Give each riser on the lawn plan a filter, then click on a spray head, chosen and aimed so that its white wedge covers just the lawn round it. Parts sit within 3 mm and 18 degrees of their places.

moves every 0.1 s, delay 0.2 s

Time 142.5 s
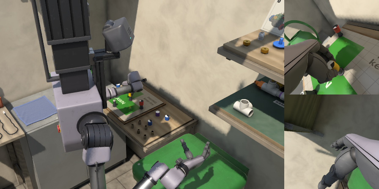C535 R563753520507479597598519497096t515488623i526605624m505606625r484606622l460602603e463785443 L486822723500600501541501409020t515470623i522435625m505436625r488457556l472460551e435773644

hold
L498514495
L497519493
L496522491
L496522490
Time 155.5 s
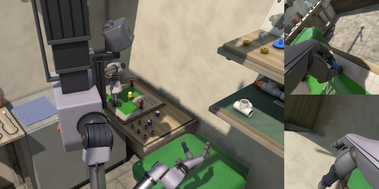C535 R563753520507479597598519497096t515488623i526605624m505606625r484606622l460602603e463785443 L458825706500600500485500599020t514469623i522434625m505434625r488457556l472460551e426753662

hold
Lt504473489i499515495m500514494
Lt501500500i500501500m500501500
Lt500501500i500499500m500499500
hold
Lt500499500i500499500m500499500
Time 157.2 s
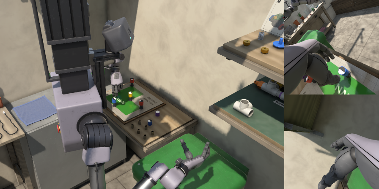C535 R563753520507479597598519497096t515488623i526605624m505606625r484606622l460602603e463785443 L462803704499600501485499599055t515487624i524418626m505417625r489460566l473462559e415740667

L523485492m500501500
L510494496
hold
hold
L500500501
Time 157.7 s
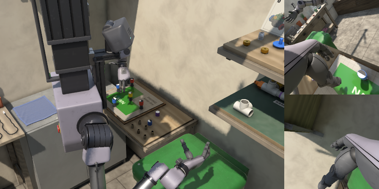C535 R563753520507479597598519497096t515488623i526605624m505606625r484606622l460602603e463785443 L472795701500600500485500599060t515490624i524415626m505416625r489460566l473462559e418741667

hold
hold
hold
hold
hold
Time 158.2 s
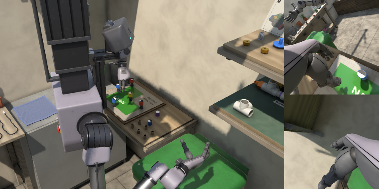C535 R563753520507479597598519497096t515488623i526605624m505606625r484606622l460602603e463785443 L472795701500600500485500599060t515490624i524415626m505416625r489460566l473462559e418741667

hold
hold
hold
hold
hold
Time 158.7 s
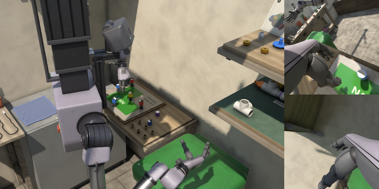C535 R563753520507479597598519497096t515488623i526605624m505606625r484606622l460602603e463785443 L472795701500600500485500599060t515490624i524415626m505416625r489460566l473462559e418741667

done
